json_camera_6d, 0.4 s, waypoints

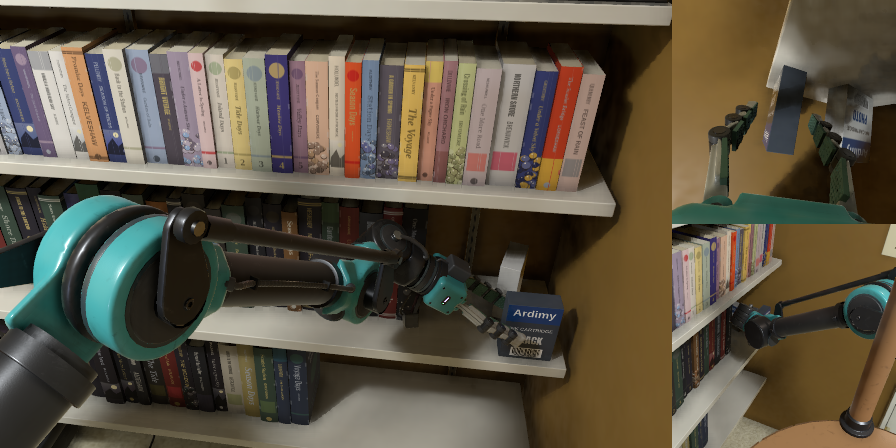R 283 156 954, 85 46 28, 1 -54 84, 77. Camera 722, 0 -84 -54
{"arm": {"position": [0.283, 0.156, 0.954], "rotation": [-0.534, 0.708, 0.463, 0.014, -0.540, 0.842], "gripper": 0.077}}

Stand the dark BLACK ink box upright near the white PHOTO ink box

{"arm": {"position": [0.297, 0.158, 0.957], "rotation": [-0.529, 0.709, 0.467, 0.022, -0.538, 0.842], "gripper": 0.037}}
